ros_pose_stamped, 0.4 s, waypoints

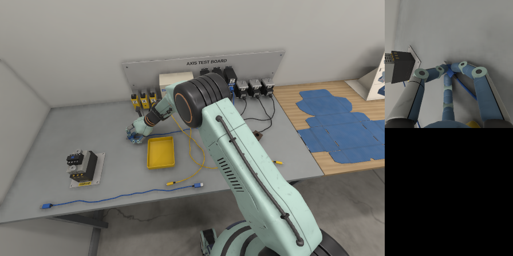R 522 438 866, 1 72 -69, -3 -69 -72, 12, tips 0 -10 147, 14 6 145, -15 6 146. Base. Head -8 54. Camera 43 199 1542, 58 -8 -81, -14 -99 0
pose: {position: {x: 0.5224, y: 0.4382, z: 0.8659}, orientation: {x: -0.920, y: 0.016, z: 0.000, w: 0.392}}
gripper: {position: 0.0116}
thumb: {thumb_x: 0.0000, thumb_y: -0.0104, thumb_z: 0.1469}
index: {index_x: 0.0141, index_y: 0.0056, index_z: 0.1453}
middle: {middle_x: -0.0147, middle_y: 0.0059, middle_z: 0.1455}
base: {forward: 0.0000, left: 0.0000, turn_left: 0.000}
head: {pan: -0.140, tilt: 0.940}

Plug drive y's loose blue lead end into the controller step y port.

pose: {position: {x: 0.5223, y: 0.4386, z: 0.8731}, orientation: {x: -0.920, y: 0.016, z: 0.000, w: 0.392}}
gripper: {position: 0.0000}
thumb: {thumb_x: 0.0000, thumb_y: -0.0012, thumb_z: 0.1415}
index: {index_x: 0.0010, index_y: 0.0006, index_z: 0.1389}
middle: {middle_x: -0.0013, middle_y: 0.0010, middle_z: 0.1391}
